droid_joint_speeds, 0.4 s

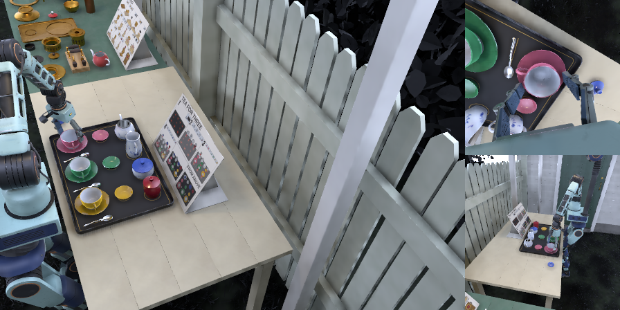R joints -82 49 -15 101 18 25 17, 226 496 71, 11 9 -99, -65 76 0, 96. Torso joints 401. Base. Camera 133 -1064 1443, 36 61 -70, 90 -43 9

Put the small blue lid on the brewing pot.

[-0.04, -0.02, -0.01, -0.36, -0.13, 0.40, -0.03, 0.60, 0.000, 0.000, 0.000, 0.000]
